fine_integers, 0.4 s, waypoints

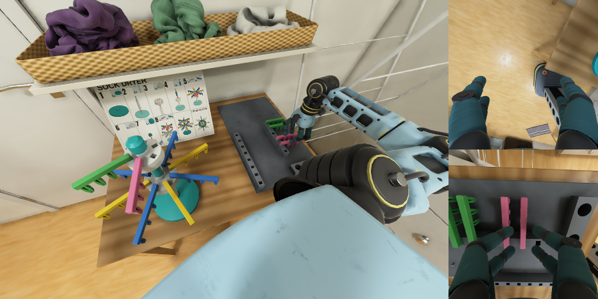R 264 -538 86, 2 7 -100, -95 30 0, 28, tips 18 -22 131, 19 22 131, -19 22 131, -19 -22 130. L 353 377 237, 0 0 -100, 0 -100 0, 112, tips 19 66 131, 19 -66 131, -19 -66 131, -19 66 131. Base. Head -38 54. Camera 109 -46 573, 46 -36 -81, -62 -79 0
26372,-53810,8571,-18178,24886,710,2830,1843,-2235,13057,1857,2216,13079,-1857,2179,13073,-1857,-2178,13034,35324,37742,23679,31402,15,-26,11170,1856,6611,13104,1857,-6614,13101,-1857,-6613,13101,-1857,6613,13101,0,0,0,-6625,9428

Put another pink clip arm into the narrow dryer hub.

26243,-54478,6403,-17747,25276,652,2858,1842,-2296,13063,1857,2262,13069,-1857,2188,13068,-1857,-2181,13026,35307,37767,23672,31405,15,-39,11170,1856,6610,13104,1857,-6614,13101,-1857,-6613,13101,-1857,6613,13101,-4,5,-1,-6619,9426
